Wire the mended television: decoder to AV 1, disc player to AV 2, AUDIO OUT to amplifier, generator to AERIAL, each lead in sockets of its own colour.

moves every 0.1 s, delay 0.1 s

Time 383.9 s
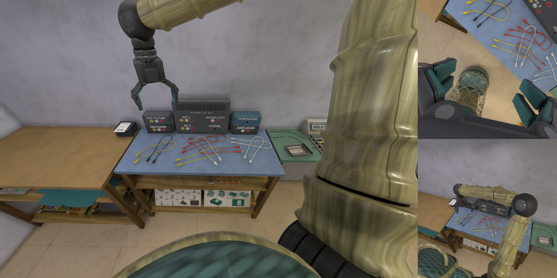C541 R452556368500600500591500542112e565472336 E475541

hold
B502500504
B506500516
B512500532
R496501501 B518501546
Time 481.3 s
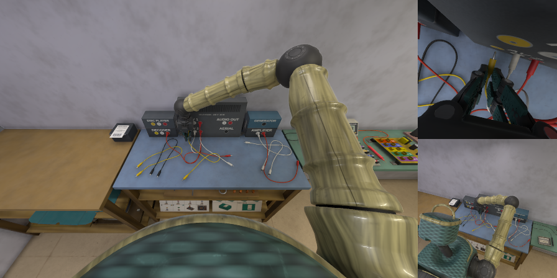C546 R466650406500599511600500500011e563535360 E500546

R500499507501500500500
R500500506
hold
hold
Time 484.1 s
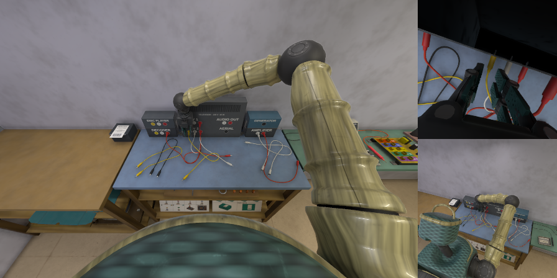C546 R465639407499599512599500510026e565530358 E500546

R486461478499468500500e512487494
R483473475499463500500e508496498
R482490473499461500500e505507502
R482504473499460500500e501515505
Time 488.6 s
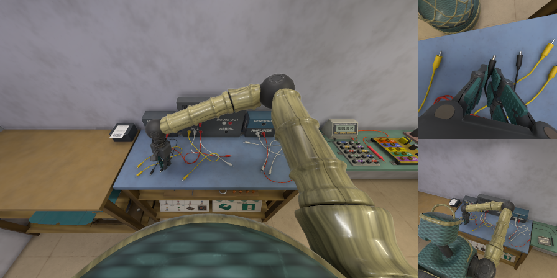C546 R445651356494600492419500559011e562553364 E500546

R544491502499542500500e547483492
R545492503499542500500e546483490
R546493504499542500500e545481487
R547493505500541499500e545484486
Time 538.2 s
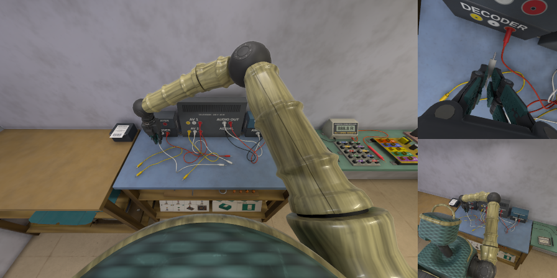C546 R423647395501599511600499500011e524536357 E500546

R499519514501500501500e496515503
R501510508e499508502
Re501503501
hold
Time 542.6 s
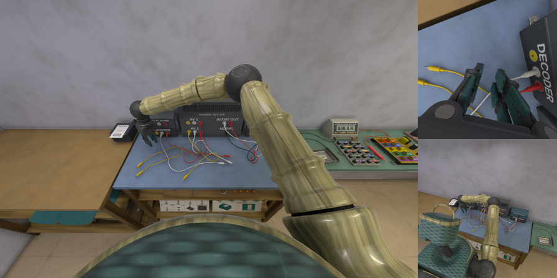C546 R412647392490599506552500585026e526547360 E500546

R488503475500457500500e499514502
R489503475500457500500e496515502
R489503475500458499500e494515501
R489503475500458499500e492514500
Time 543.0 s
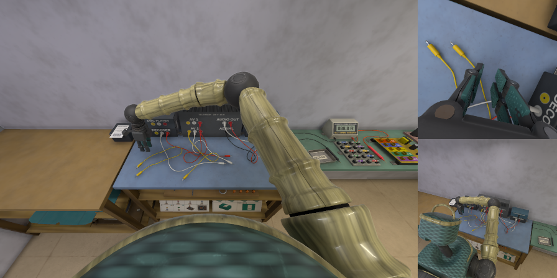C546 R406649380490599498483500599026e525554361 E500546

R488503476500457500500e490512499
R488503476500458500500e489513499
R489503477500459499500e486512498
R492503481500466499500e490509498
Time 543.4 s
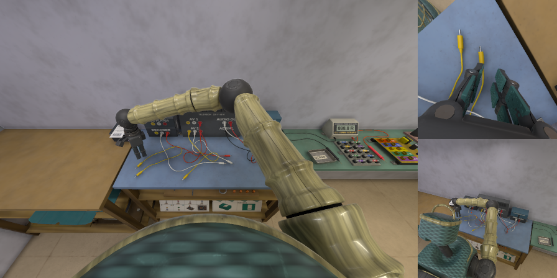C546 R402650371492600494434500575026e522558361 E500546

R493503485500476500500e491507498
R496501492500486500500e494505499
R499500497500494500500e498503500
hold
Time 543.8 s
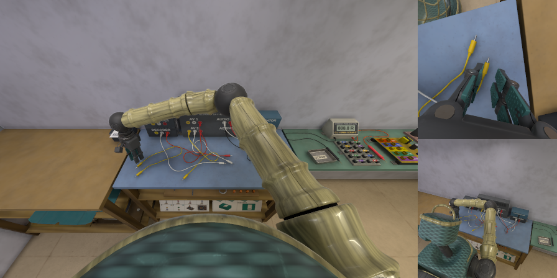C546 R399651366496600492414500551026e518562360 E500546

hold
hold
hold
R504508503
R508516506
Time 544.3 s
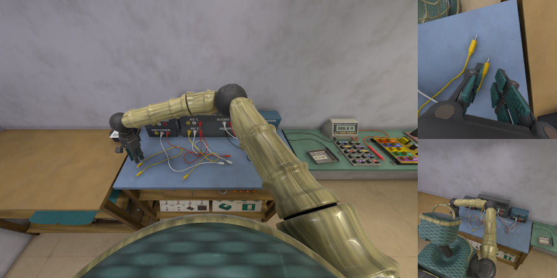C546 R400652366495600492414500551026e518562361 E500546

R508521506
R505520504
R503517501
R501512500e501511501
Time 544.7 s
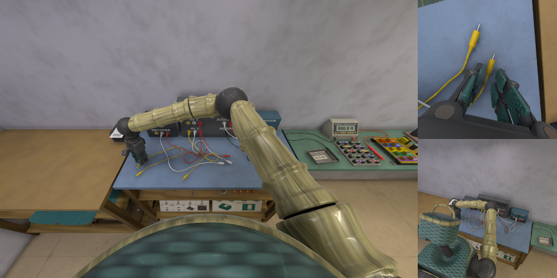C546 R403660368495600492414500551026e519565361 E500546

R500506500e500507500
hold
hold
hold
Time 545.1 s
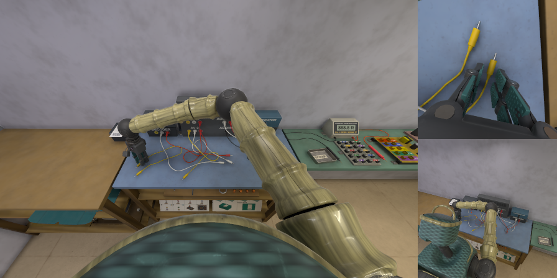C546 R403661368495600492414500551026e519566361 E500546

R500501500500500500474
hold
hold
hold
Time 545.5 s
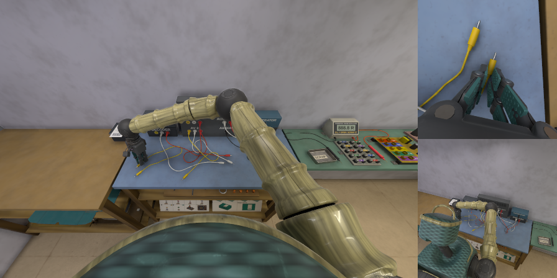C546 R403661368495600492414500551011e519566361 E500546

R500499500
R500489500500501500500
R500477501500504500500
R502473505500516500500e508484501
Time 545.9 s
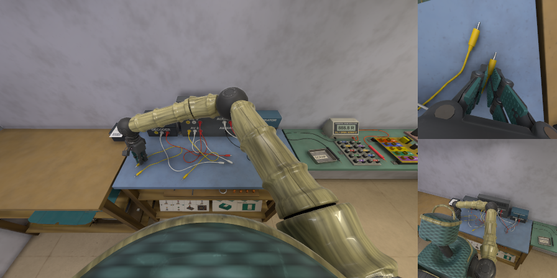C546 R403656368495600492415500553011e520563361 E500546

R504478509499528500500
R505485513499536500500
R505488514500539500500e508484500
R505489514500540500500e508483499
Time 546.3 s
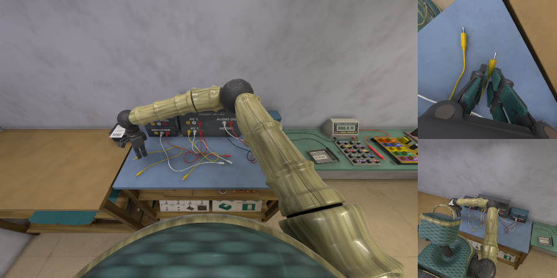C546 R404650372492600494444500583011e522558361 E500546

R506490514500541501500e506483499
R505493513500541501500e504483498
R505496513500540500500e501484497
R506498513500540500500e498485497
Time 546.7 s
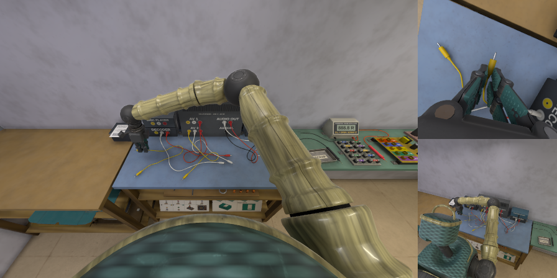C546 R407646379489599501508500600011e525549361 E500546

R505499514500540500500e497484496
R506500513500540500500e495486496
R505500513501540500500e494486495
R505500514501541500500e492485494
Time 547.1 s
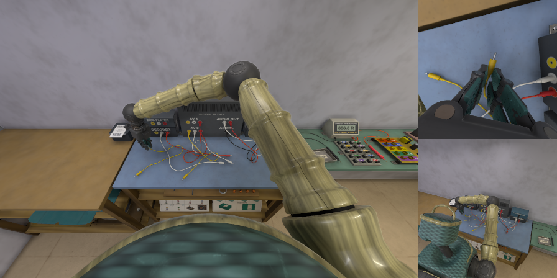C546 R409646384491599506557500582011e524544359 E500546

R506500514501541500500e490486494
R506499514501540500500e490488494
R506502514501539500500e488491494
R505507517500535500500
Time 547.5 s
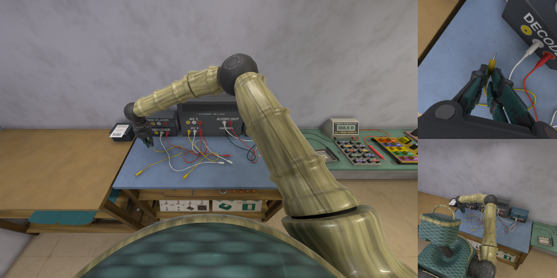C546 R412646391497599512596500528011e519538356 E500546

R504513519500529500500
R502517518501517500500
R500517515501506500500
R500510509
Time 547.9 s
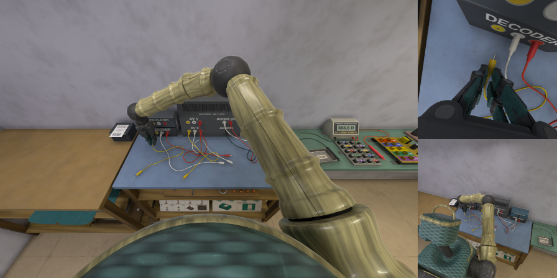C546 R413652398500599512600500501011e515540356 E500546

R500503503500500501500e502505502
Re503503502
R500499499500500500500
hold
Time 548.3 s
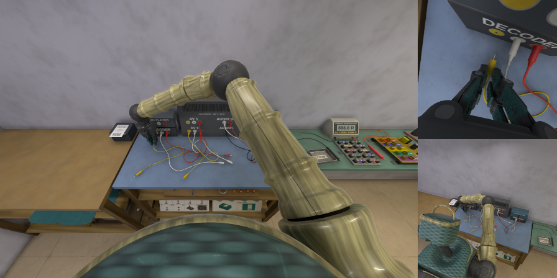C546 R413653399500599512600500500011e514543356 E500546

R499500501
R497499507
R494498513
R494499514
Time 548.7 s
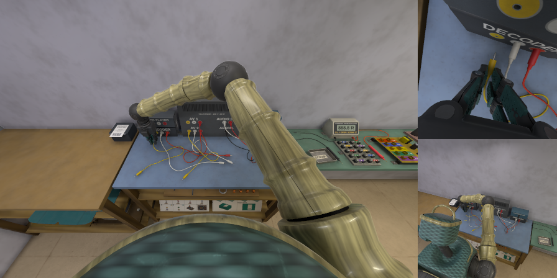C546 R411653402500599512600500500011e513544356 E500546

R497499514
R499499512
R500499509501500500500e500505501
R500500506
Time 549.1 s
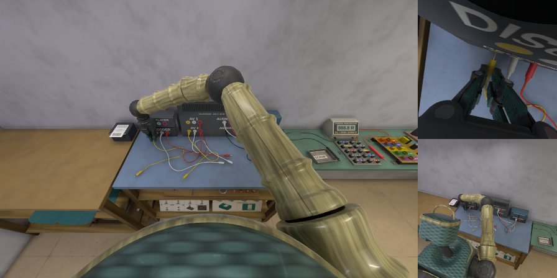C546 R410653407500599512600500500011e511546356 E500546

R500500506501500500500
hold
hold
hold
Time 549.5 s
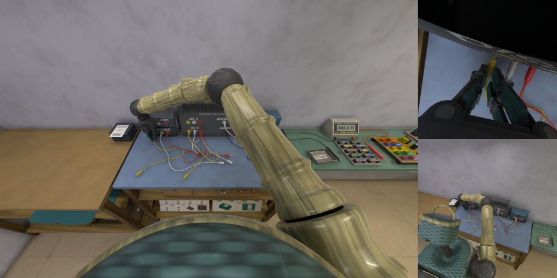C546 R410653408500599512600500500011e511548356 E500546

R500499507502500500500
R500499512
R500499515503500501500
R500500517
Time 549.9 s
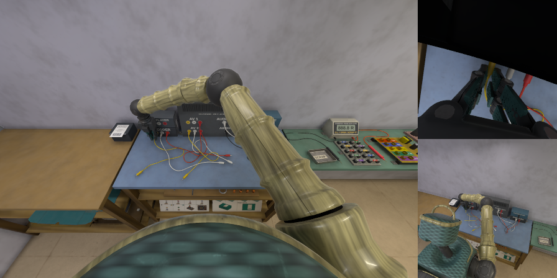C545 R410653410500599512600500500011e510548357 E500546

R500500515
R500500513
R500500508503499500500
R500500504502499500500
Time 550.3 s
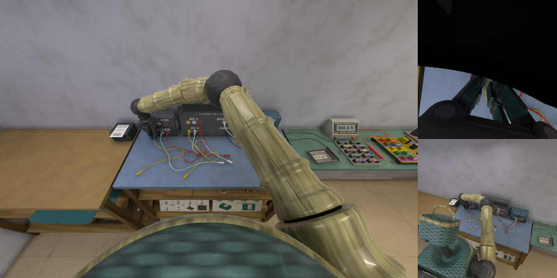C545 R410653411500599512600500500011e510549357 E500546

R500500503
R500500503501500501500
hold
R501500503501500500500
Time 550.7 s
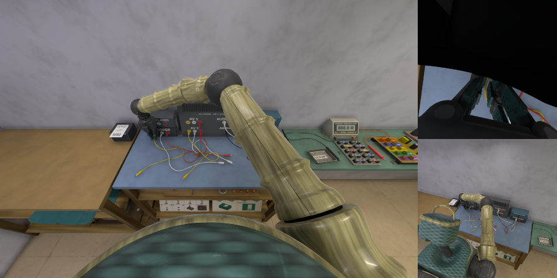C546 R410653410499599512600501500011e511548356 E500546

R501500503501500500515
Re503502501
R500500502
hold
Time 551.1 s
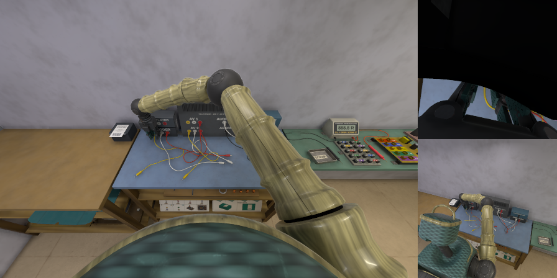C546 R410653411499599513600501500026e511549356 E500546

R500498499
R500490496
R504480493500501500500
R518474487500507500500
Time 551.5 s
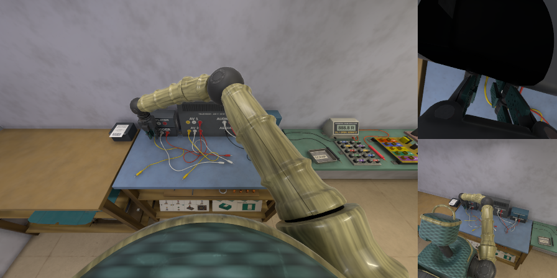C546 R411648409499599513600501499026e512545356 E500546

R534474482499515500500e531463500
R548475479499521500500e540459499
R555478477499524500500e543457496
R557478476499525500500e543456492
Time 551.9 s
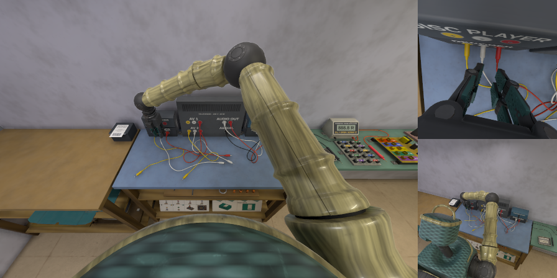C546 R429638401502599513596501472026e528527355 E500546

R558478476498526500500e542457489
R559479476498526499500e542460487
R559481476498526499500e541463485
R559485476499526500500e541466483
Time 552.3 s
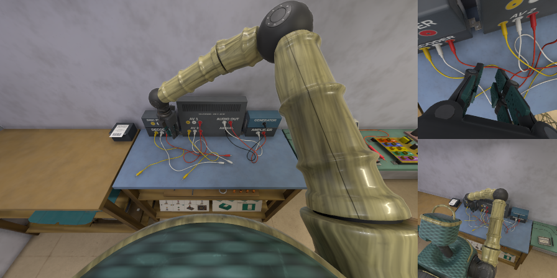C546 R451630392506599510582501442026e541513351 E500546

R559490475499526500500e539469482
R560498475498527500500e536474483
R559507476498527500500e533479485
R558518476499526499500e528486488
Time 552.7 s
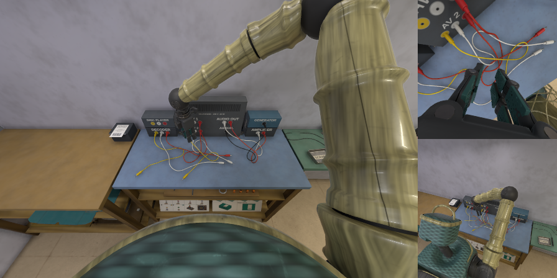C546 R479628381508599506550501413026e562497342 E500546

R556526477499525499500e523491491
R554530477499524500500e520494493
R553530478499523500500e518495494
R552529478499523500500e508492492
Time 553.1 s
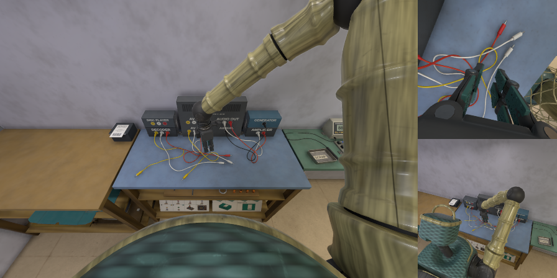C546 R503641371509600502516501401026e571494338 E500546

R547526480500521500500e484482488
R535519484500516499500e471480488
R522511490500510499500e473486491
R511506496500505500500e485494496
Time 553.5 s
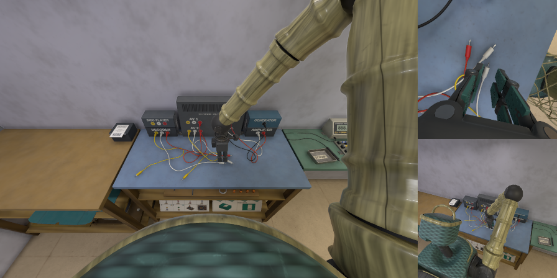C546 R518649365509600500493501400026e566488335 E500546

R505502499500502500500e494498499
hold
hold
hold
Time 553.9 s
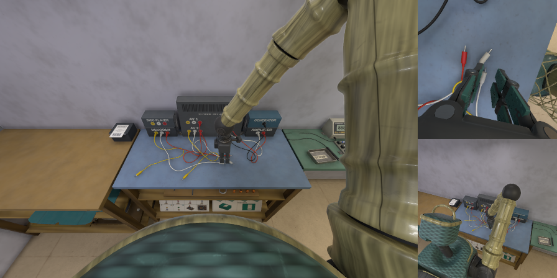C546 R520650364509600500490501401026e562487334 E500546

hold
R496507501499499494494e469502502
R493513503499499489500e438504503
R491518503499499489500e433508503
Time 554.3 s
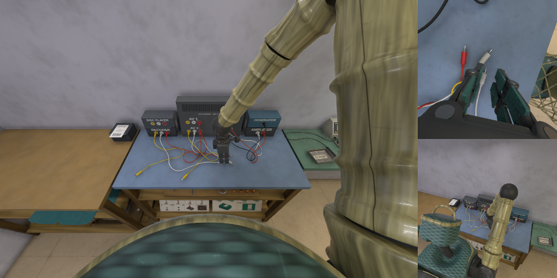C546 R518653365517599499491500400020e549487334 E500546

R494518502499499491500e443510503
R498517501e463511504
R499513501e482509504
R495507500501500502500e493504502
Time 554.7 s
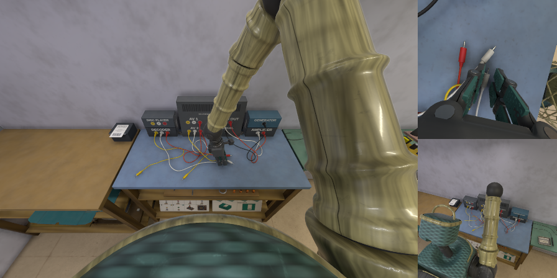C546 R516660365525597498491500400020e533492336 E500546

R492502501501500504500e498500499
R490503501501500506500e501500500
R488503501501500508500e506500501
R487503501501500508500e506500501
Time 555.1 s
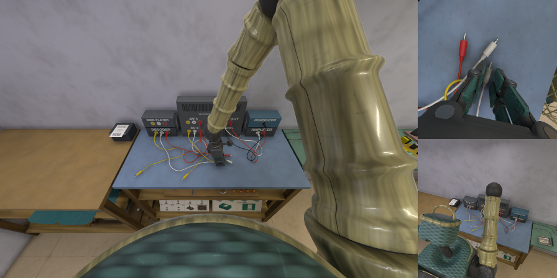C546 R513661366516599499491500400020e534492336 E500546

R489502501500500507500e505500501
R493502501500500505500e502500501
Re500500501
hold
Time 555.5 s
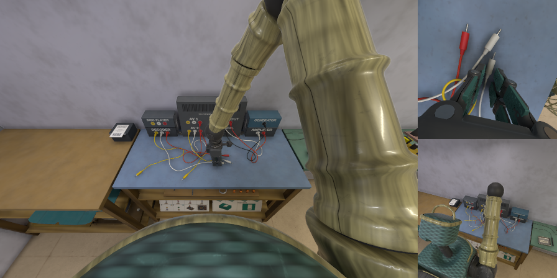C546 R510661366509600499491500400020e535492336 E500546

hold
R499501500500500500490
R499501500500500500490
R500501500500500499482
hold
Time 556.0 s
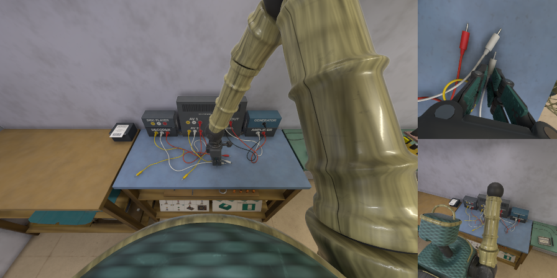C546 R510661366509600499491500400012e535492336 E500546

R500500500500500500500
hold
R500494500
R500482500e501486488
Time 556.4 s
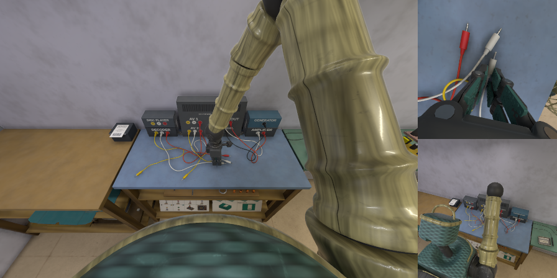C546 R509661366509600499491500400011e535491336 E500546

R495471504500492500500
R486467511500479500500
R479469519500469499500
R475473522500463499500e526499502
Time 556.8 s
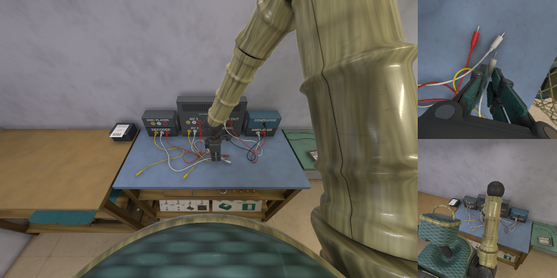C546 R507651369509600501506501400011e539485331 E500546

R473474523500461500500
R474475523500461500500
R474475523500460500500e526508508
R472475523500460500500e527512510
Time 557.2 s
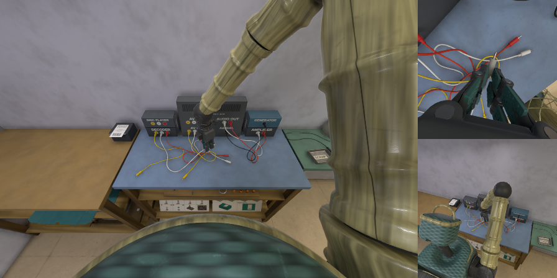C546 R496639378509599506559500419011e549485332 E500546

R473475523501461500500e525514511
R473475523501460500500
R475483523500463500500
R477495526500467500500e512526519
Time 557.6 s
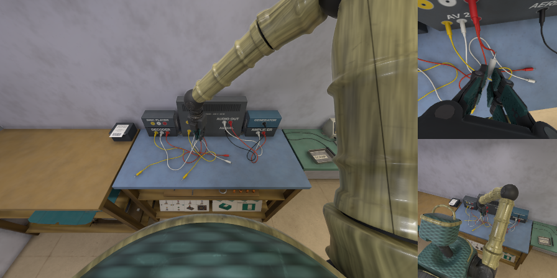C546 R483626389503599511596500473011e561493339 E500546

R484508525500477501500
R493516521501489501500
R498515512501497501500
R499507504
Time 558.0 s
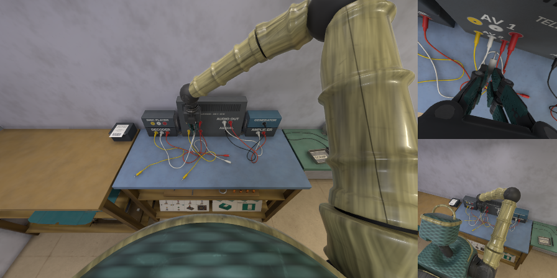C546 R477629398500599511600500500011e562501344 E500546

hold
hold
hold
R496499507
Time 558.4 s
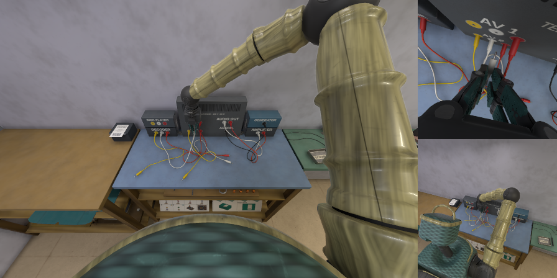C546 R477631399499599512600501500011e562502345 E500546

R493499513
R494499516
R497500514e498508505
R499500511e500507504
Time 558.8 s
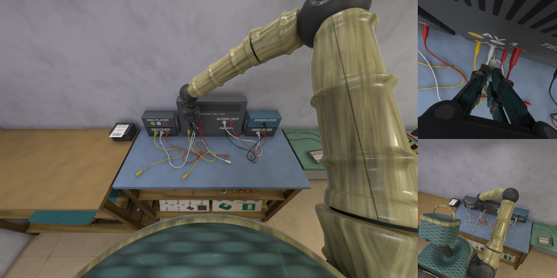C546 R475630405499599512600501500011e560505347 E500546

R500500509501500500500e499505503
R499499507
R500499506
R500500504501500500500
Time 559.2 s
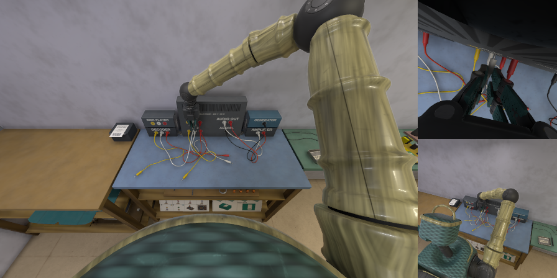C546 R475631408500599512600500500011e560507348 E500546

hold
hold
R500499506501500500500
R500500511502500500500
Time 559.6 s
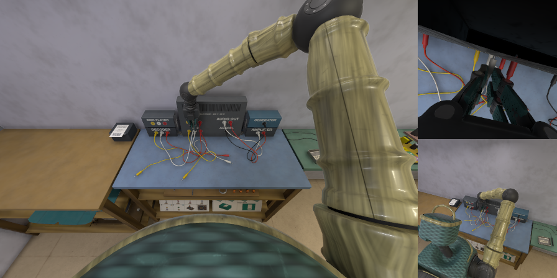C546 R475631409499599512600500500011e560507348 E500546

R500500514503500500500
R500500516
R500500515
R500501514
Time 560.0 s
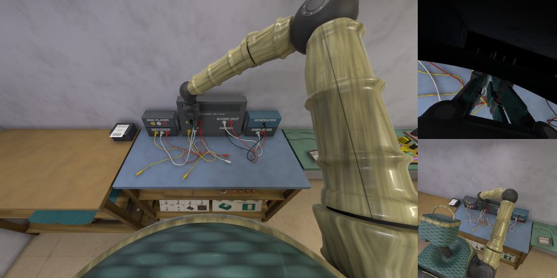C545 R475631411500599511600500500011e559508350 E500546

R500501509503500500500
R500501504502500500500e503499499
R500501503e503500500
Re501499500
